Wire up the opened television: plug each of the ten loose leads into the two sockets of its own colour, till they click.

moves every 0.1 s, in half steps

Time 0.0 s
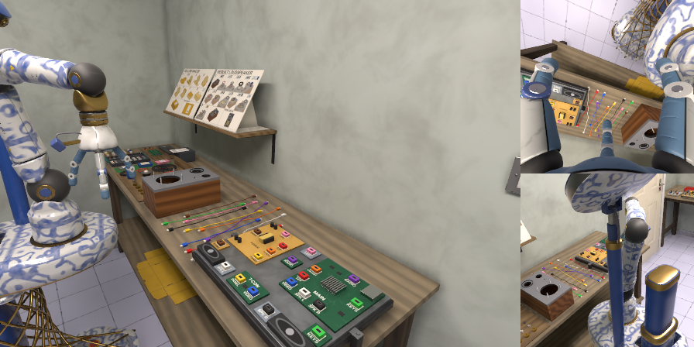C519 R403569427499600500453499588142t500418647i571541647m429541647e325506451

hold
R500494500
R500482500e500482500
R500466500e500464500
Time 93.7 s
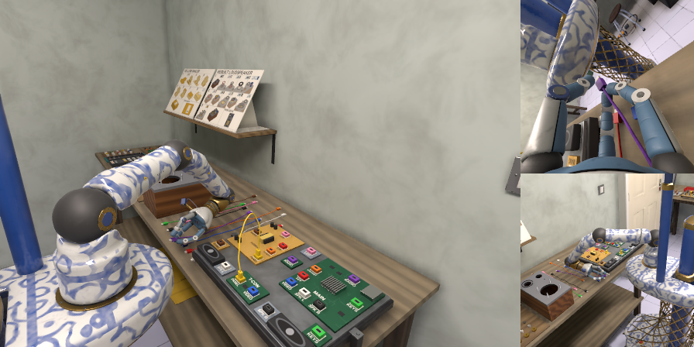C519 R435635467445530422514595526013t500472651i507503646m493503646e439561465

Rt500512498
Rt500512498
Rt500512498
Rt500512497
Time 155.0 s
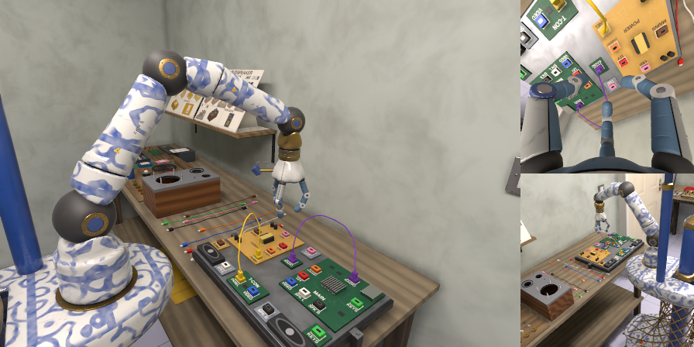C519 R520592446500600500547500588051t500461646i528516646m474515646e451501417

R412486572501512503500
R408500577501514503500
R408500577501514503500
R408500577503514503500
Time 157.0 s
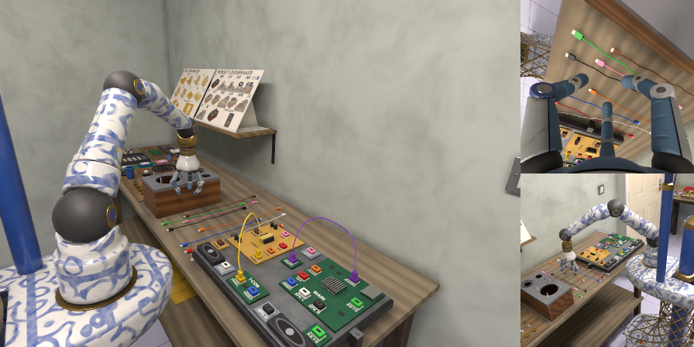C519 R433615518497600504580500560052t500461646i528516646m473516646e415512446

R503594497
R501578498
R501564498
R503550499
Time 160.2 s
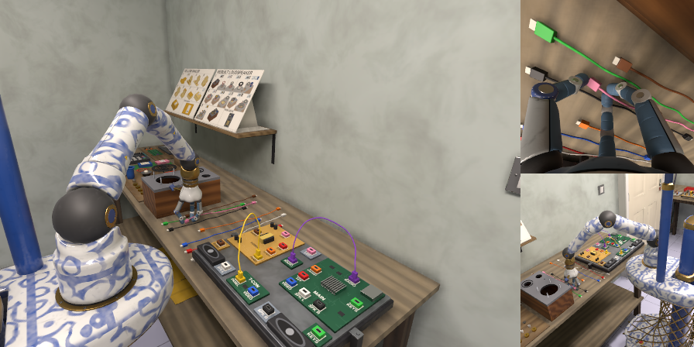C519 R434643519497600504580500560021t500461647i507504646m492504647e417527457

R500502500499502502500t500501499m508496497
R499498497491500512500m509496495
R498492495483498524500t500500499m505498497
R495486492480498531500m501500498
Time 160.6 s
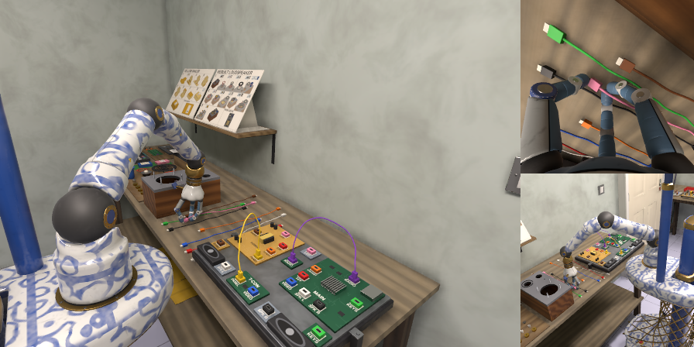C519 R433642518485599496579515559018t500462646i508503647m496502646e422530458

R490484488478500530500t500499500m500501499e538532512
R485484482478498530500m500501499e532534512
R482486479478498530500
R483490477478498530500m501500500
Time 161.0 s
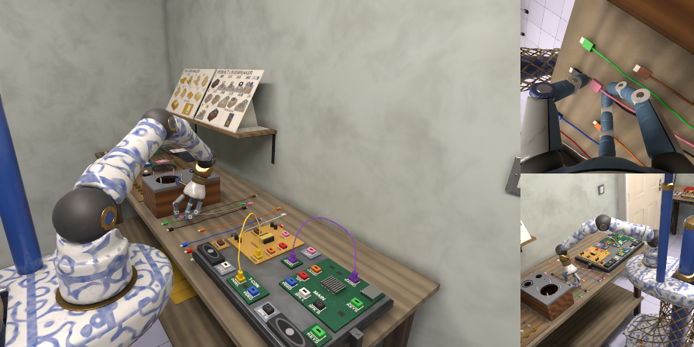C519 R429638513463591480572542555020t500461646i507504647m494503646e430537460

R483492477476498530500
R482492479476500530500
R482494481478500530500m501500499
R486498480478498530500
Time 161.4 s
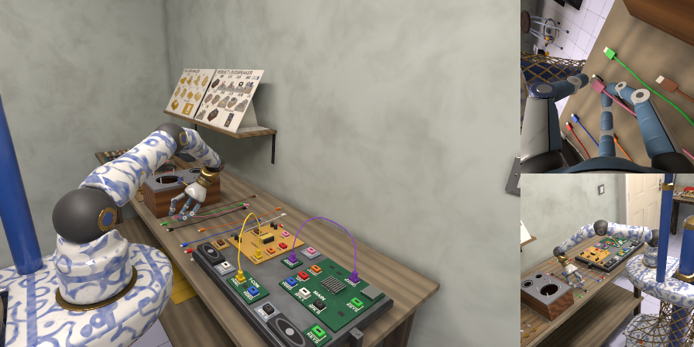C519 R424636508445576465560565547019t500461646i507504646m494503646e436547463

R487500483476498530500
R488500487479500529500
R490500488480500527500
R493500491483498524500
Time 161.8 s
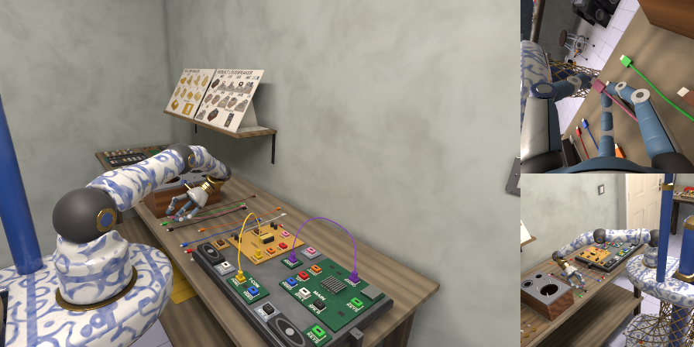C519 R422636505432556453544582535020t500461646i507504646m493503646e442563464

R496502492487498519500
R498502495492500510500
hold
hold
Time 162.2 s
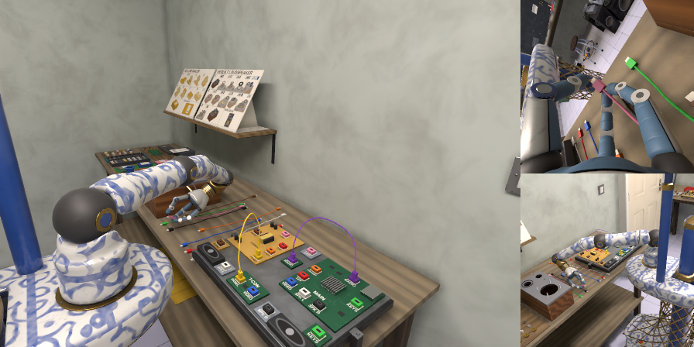C519 R421636504429550451539587531020t500461646i507504646m493503646e443573464

hold
Rt500510501
Rt500505503
Rt500505503
Rt500506503
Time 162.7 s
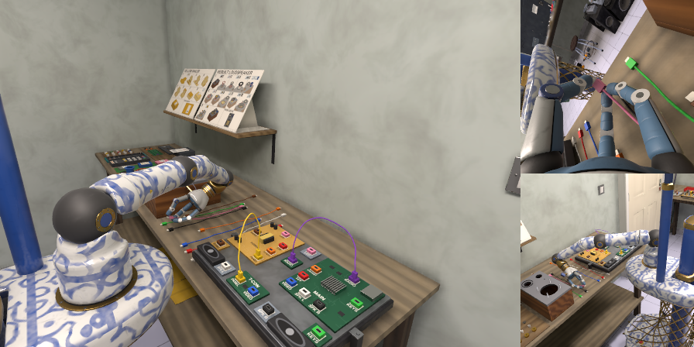C519 R421636504429550451539587531016t500467649i507504646m493503646e443573464

Rt500507502
Rt500509501
Rt500512499
Rt500513498
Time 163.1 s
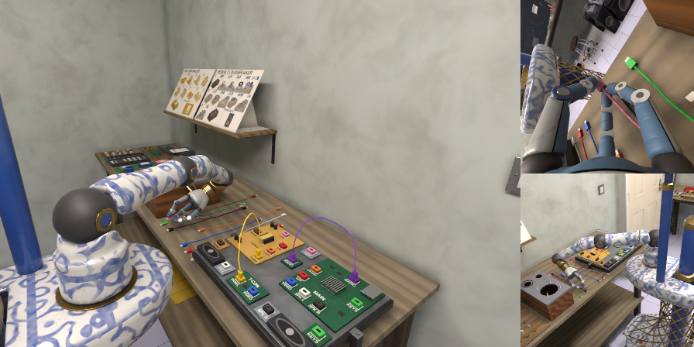C519 R421636504429550451539587531009t500477650i507504646m493503646e443573464

Rt500514497
Rt500515495
Rt500516493m502499499
Rt500517492m504497498
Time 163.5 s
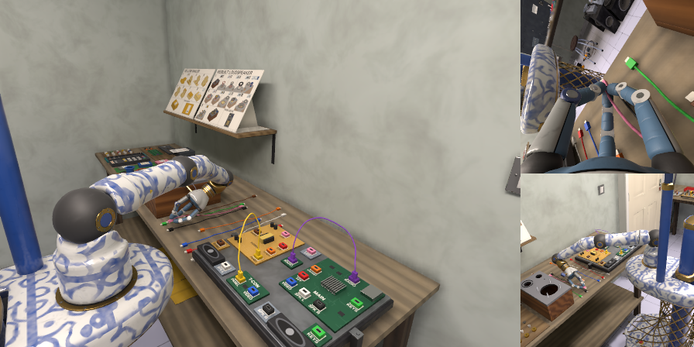C519 R421636504429550451539587531001t500492647i506505647m492506647e443573464

Rt500516491i498498498m507494496
Rt500514492i497496497m507491495
Rt500512493i496495496m507489495
Rt500510493i496494495m506487494
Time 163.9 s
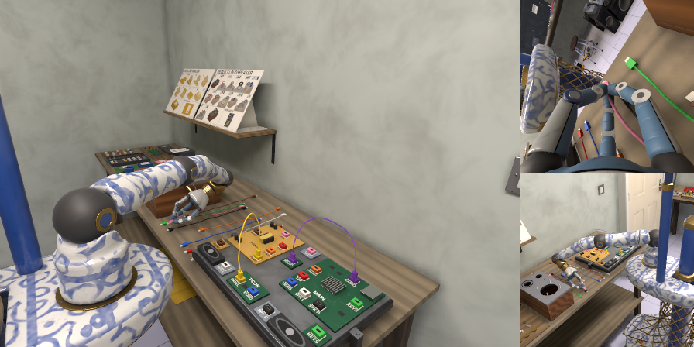C519 R421636504429550451539587531000t500494646i506504646m493507647e443573464

Rt500508494i495493495m506486493
R497488501506500489500
R496468501518500473500
R496448499527500461500
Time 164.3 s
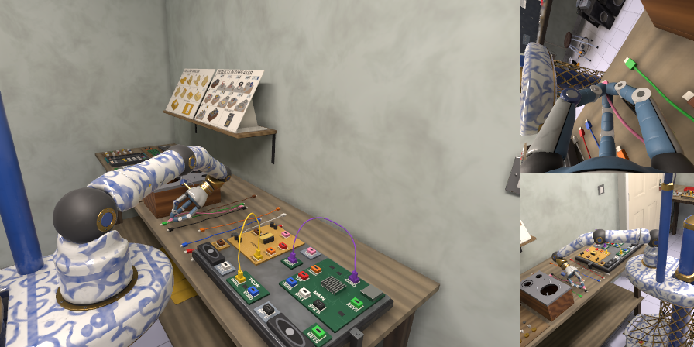C519 R421633505434559454547581536000t500492646i507502645m492505646e441559464

R499434496528500457500
R501424498528500457500
R500414500528500457500
R504402501528500459500
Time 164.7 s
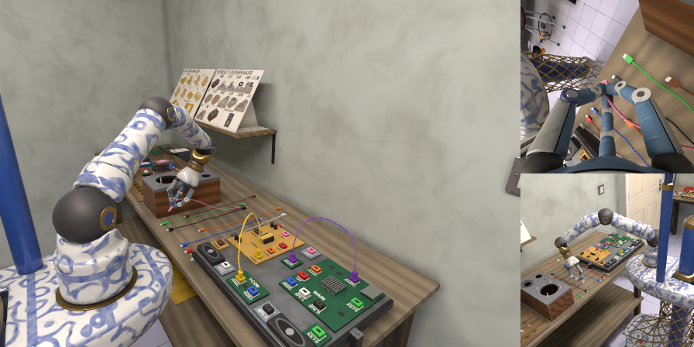C519 R422618505457585471568552551000t500492646i507502645m492505646e429525454

R505392504526498458500
R506384506526498458500
R508378507528500457500e441422421
R511376506524500464500e452440427
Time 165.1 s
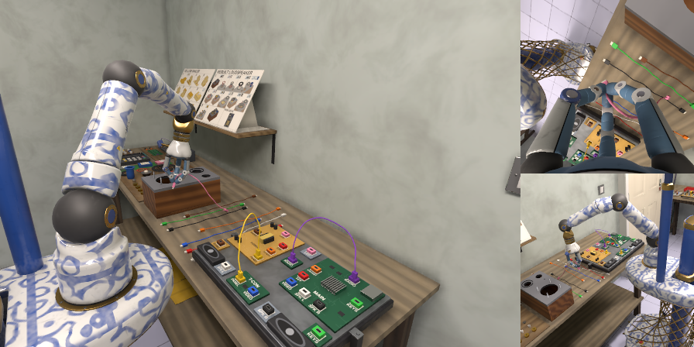C519 R424593507486599491579516559000t500492646i507501645m492505646e417504437

R511378506517498472500
R512380509511496483500
R514378509505496491500
R516380508501494498500
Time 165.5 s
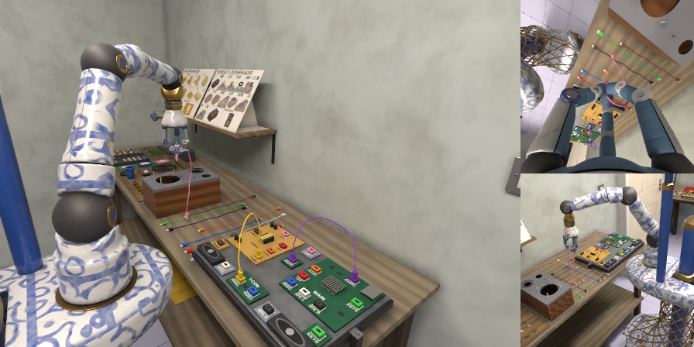C519 R427570509500600501579499561000t500492646i507501645m492505646e414498428

R519382505500494500500
R531386496500494500500
R549394484498494499500
R567414467498492499500
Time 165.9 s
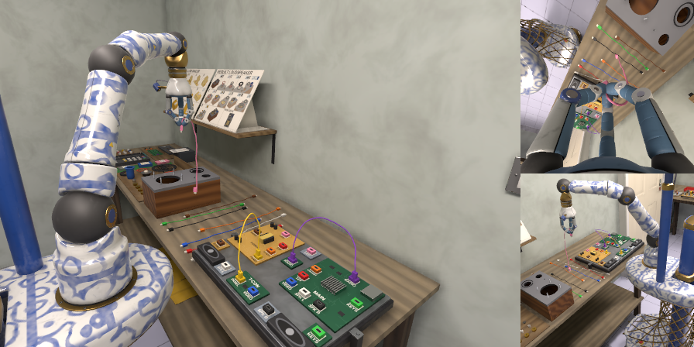C519 R434541508501600502576498565000t500492646i507501645m492505646e418499430

R585436452500492500500
R597460439500494500500
R600482434498494499500
R599494432499492497500
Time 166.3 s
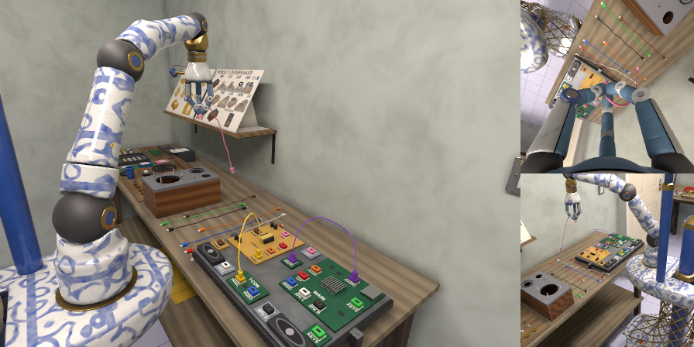C519 R455531496501600503572498569000t500492646i507501645m492505646e425496424

R600498430501494498500
R600500430501494498500
R601500432501494498500
R601500432501494498500
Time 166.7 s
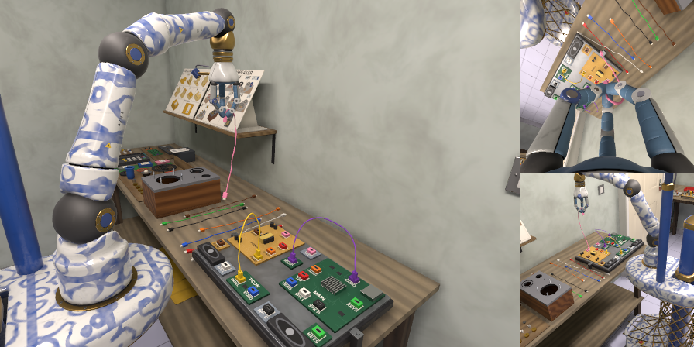C519 R477531481501600504569496573000t500492646i507501645m492505646e431494416

R600500430499494497500
R600502430499494497500
R601504432501494498500
R593526438501494498500
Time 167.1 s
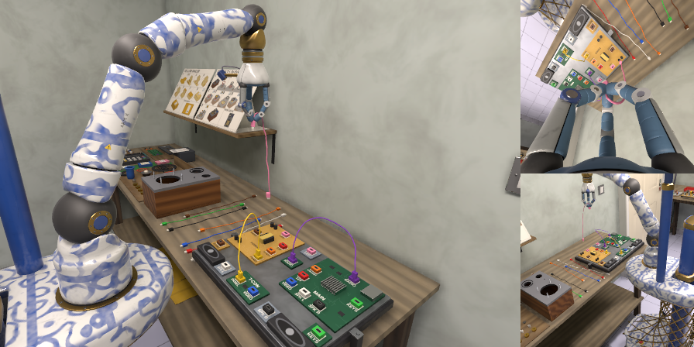C519 R499531466502600504565496576000t500492646i507501645m492505646e439495414

R579560448501492498500e520504497
R557588465501494498500
R533608486501496498500
R527616495499496497500
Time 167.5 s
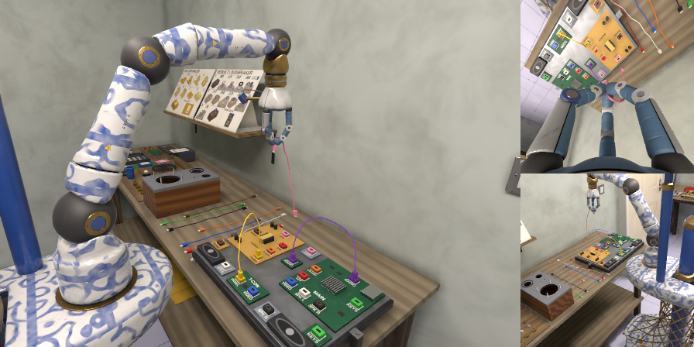C519 R513549458501600505562495579000t500492646i507501645m492505646e442496413

R535614498499496497500
R554608498
R571598498
R577592498
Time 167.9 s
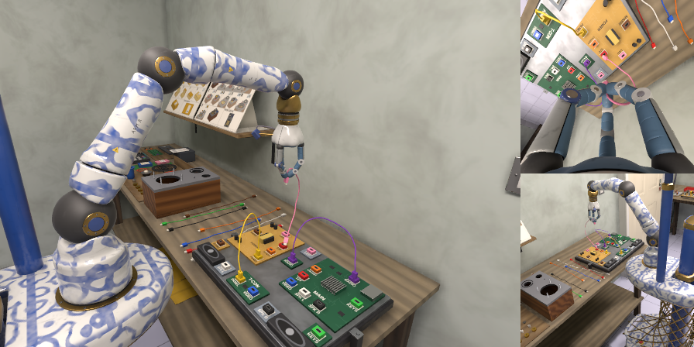C519 R524573457502600505560495580000t500492646i507501645m492505646e451501418

R578592496
R565594496
R551594495
R534586493
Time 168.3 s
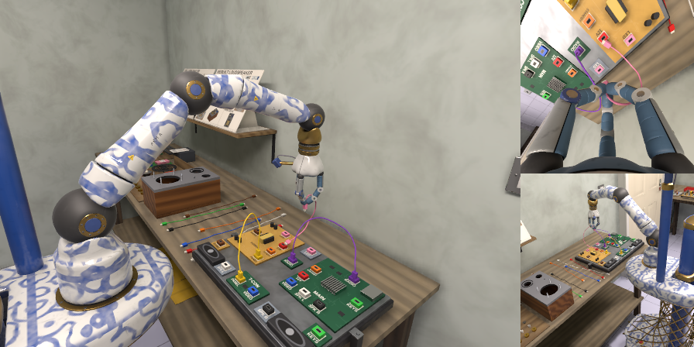C519 R539594456502600505560495580000t500492646i507501645m492505646e464513423

R525578490
R517568487
R514558486
R509546486
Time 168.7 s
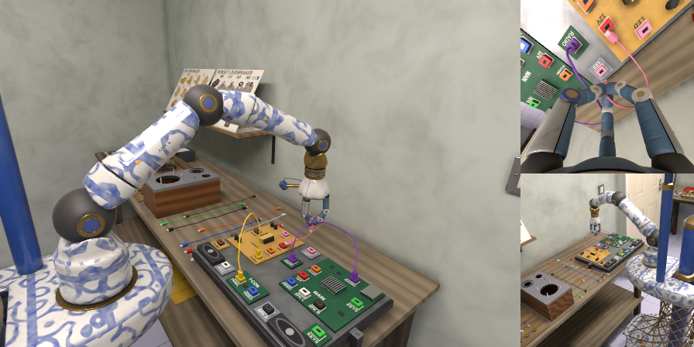C519 R543609453502600505560495580000t500492646i507501645m492505646e470519423

R507534488
R503522492
R501508496
hold
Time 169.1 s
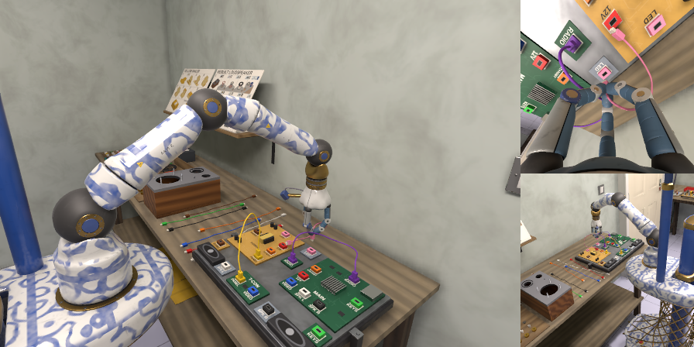C519 R544615451502600505560495580000t500492646i507501645m492505646e472521423

hold
hold
hold
hold
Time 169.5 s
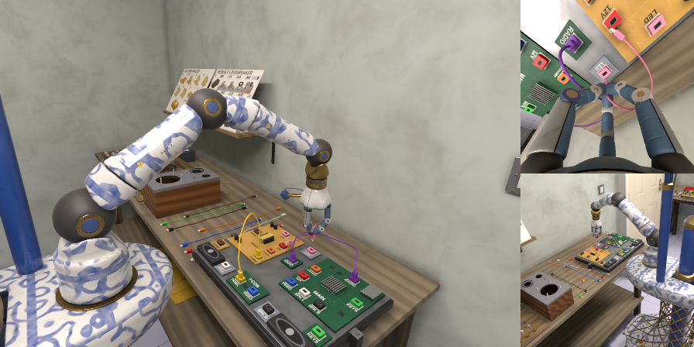C519 R544614451502600505560495580000t500492646i507501645m492505646e472521423

hold
hold
hold
hold
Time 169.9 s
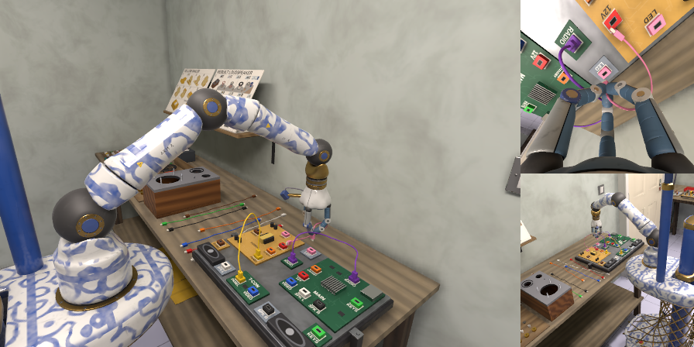C519 R544614451502600505560495580000t500492646i507501645m492505646e472521423

hold
R500508494514500503500t500500501i497503501m504497499
R500516487528502506500t500500502i495505502m506495498
R501520481540502508500t500501502m508494496e527492444
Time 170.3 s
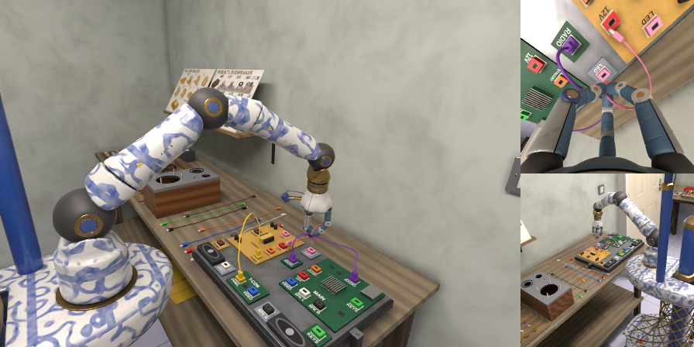C519 R544616450500599515561488578001t500491647i507504646m492505647e474520419

R500522483545502510500i498501499m510492494
R501520485539502510500t500502500i500498498m512491491
R504518489526502505500t500502499i500497498m512490491
R503516497512500502500
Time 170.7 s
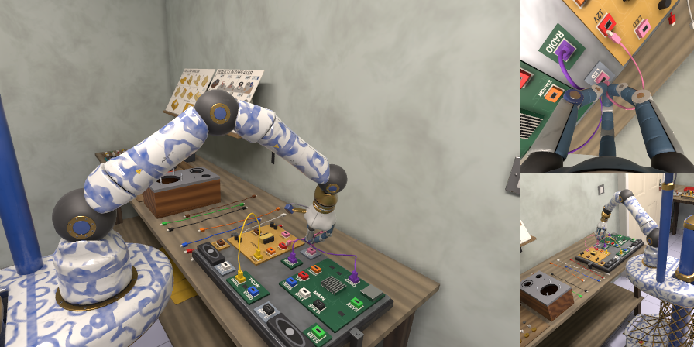C519 R544621448495591540563472572001t500492648i506505646m492505648e480521407

R502512501504500501500
hold
hold
hold
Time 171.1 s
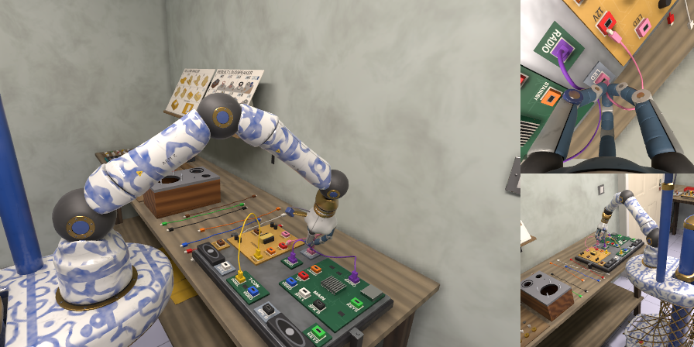C519 R545622448494591542563471572001t500492648i506505646m492505648e481522406

hold
hold
hold
hold
R499500497
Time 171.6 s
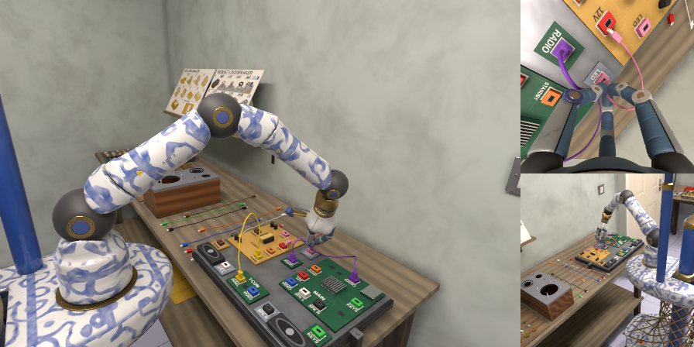C519 R545622448494591542563471572001t500492648i506505646m492505648e481522406

R501500498
R502502501
R502504501
hold
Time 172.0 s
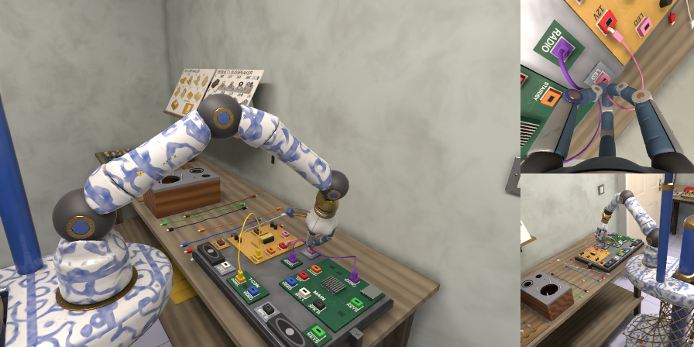C519 R545623448494591542563471572001t500492648i506505646m492505648e481522406

R500502500
R500504500
hold
R500500500500498500500
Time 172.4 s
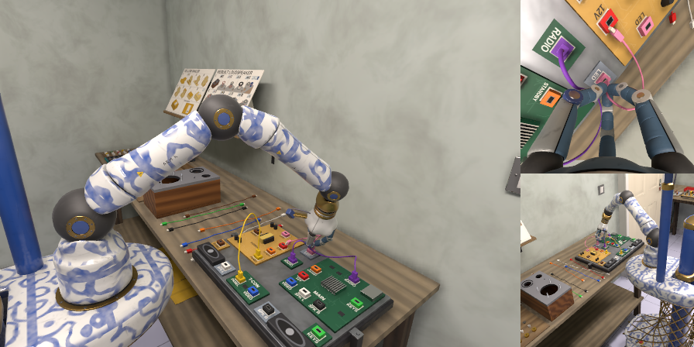C519 R545623448494591542563471572001t500492648i506505646m492505648e481523406

R503500497500486500500
R506500496500472500500
R508500496500468500500
R507500498500468500500t500500498m504497496
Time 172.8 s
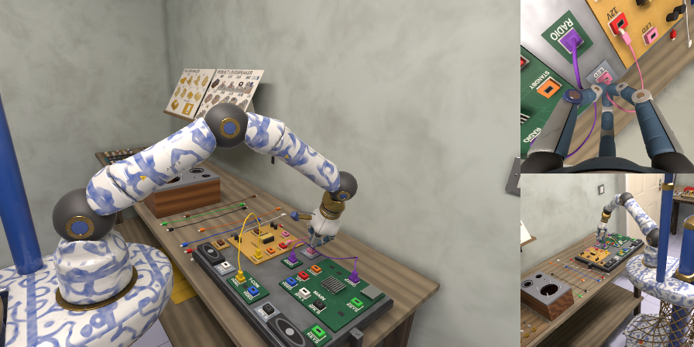C519 R546623448487591540551471581001t500492648i506505646m492505648e484527406

R504500499500474500500t500501497i499498499m505496495
R502500501498480499500t500501497i498497499m505495495
R498500506491490495500t500503497i498497498m508494493
R495500509482500491500t500505498i497496499m510494493
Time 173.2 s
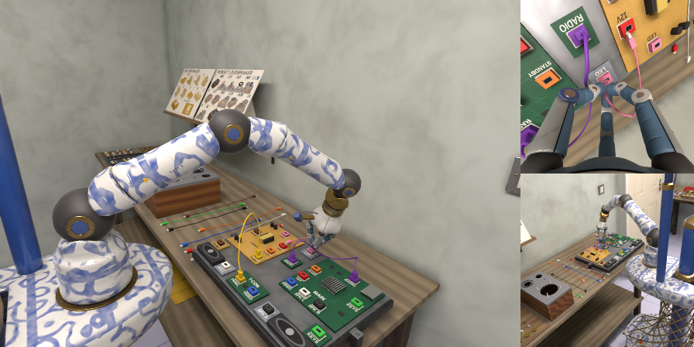C519 R546623448484593534537474589001t500490646i506503645m492503646e486530407

R494502511476504489500t500508498i496497498m512494492
R494502511475506487500
R494502511475506487500t500502501i499500500m502499500
R494504511474504489500t500502500i499499499m503497499
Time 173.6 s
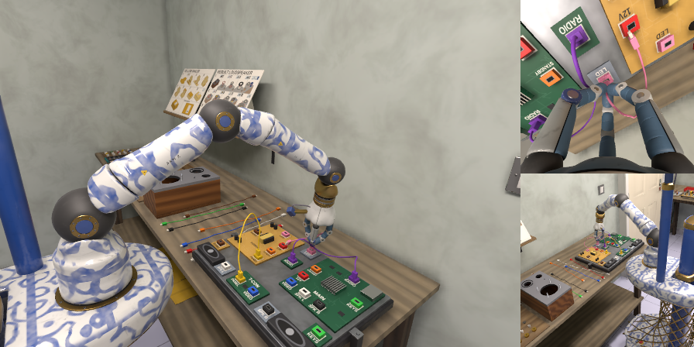C519 R545623450492598519538485591000t500491647i506504646m493505646e480526416

R493504512474504489500t500502500i498498499m505495499
R493504512476504489500t500503499i497496499m506493498
R495504507486502493500i496496498m507492496
Rt500505497i498498499m508491495
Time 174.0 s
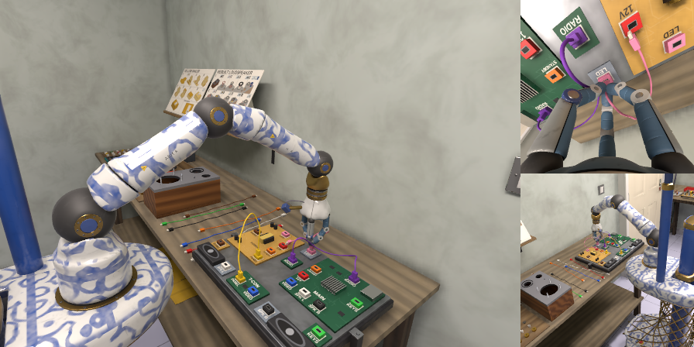C519 R544623451500600504539496592000t500490648i506503646m493504647e475525423

Rt500507496i499500499m509492493
hold
Rt500503499m502500498
Rt500504498i497501499m503499497
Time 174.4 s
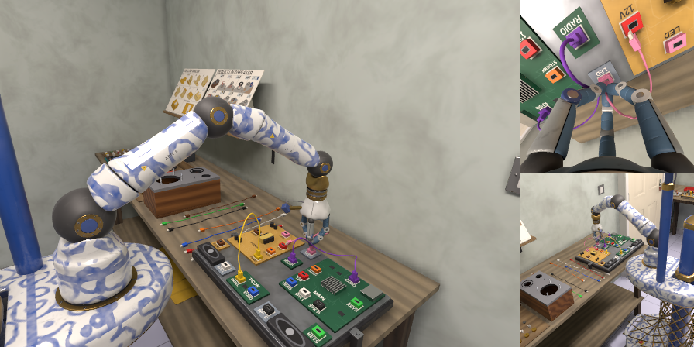C519 R544623451500600504539496592000t500491647i506504646m493504646e475525424

Rt500505497i496500498m504499496
Rt500506497m505497495
Rt500506497i495498497m506495494
Ri494496497m508492494
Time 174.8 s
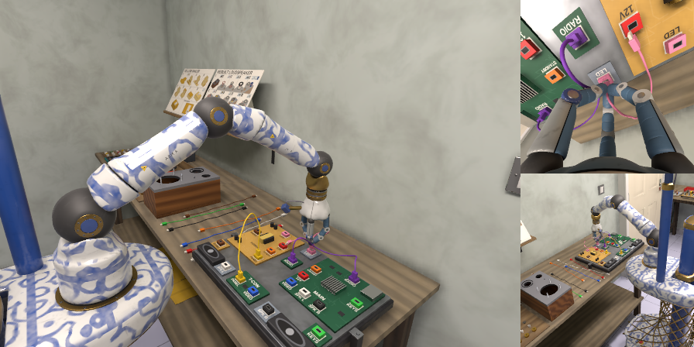C519 R544623451500600504539496592000t500493646i506505646m493506645e475525424

Rt500500501i499498500m502497500
R500504500t500499501i498496499m502496500
R500508500i498495499m504493500
R500510500i497494498m505492498
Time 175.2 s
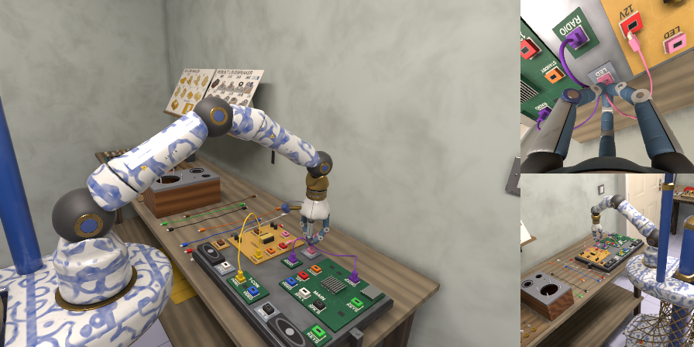C519 R544623451501600504539496592000t500490647i506503646m493504647e475525424

R500514500i496494498m507491497
R500518500t500504498i495496497m508492495
R500522500t500506497i494498497m509493494
R501526498
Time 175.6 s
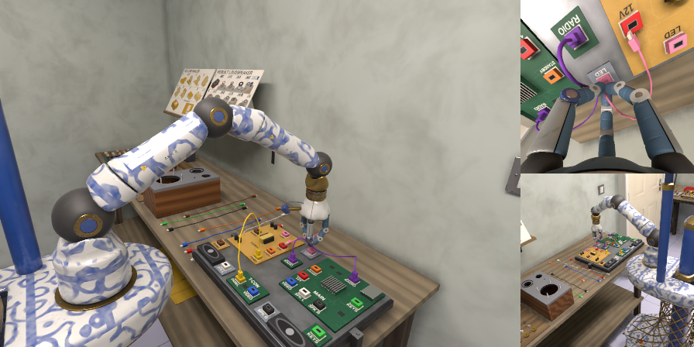C519 R544624451501600504539496592000t500489648i506501646m493503647e475526424

R499526497t500503499i499502500m501501498
R499522497t500505498i498504499m502501497
R499522497t500507498i497504499m503500496
Rt500507498i497504500m505498496
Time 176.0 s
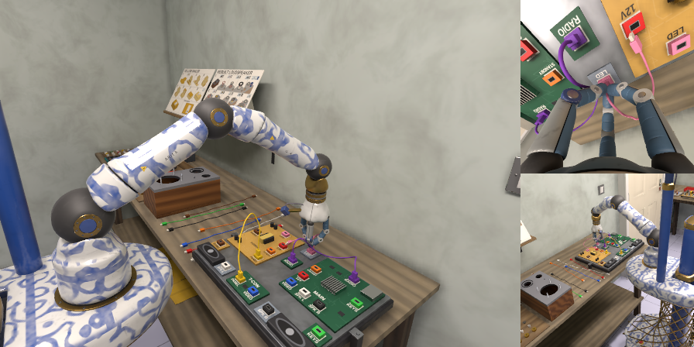C519 R544625451501600504539496592001t500492646i506504645m493506645e475526424

Rt500507499i496502501m507495496
Rt500505499i495500501m509491495
R501518503t500503499i497499500m503491499
R501514503t500501498m501489499
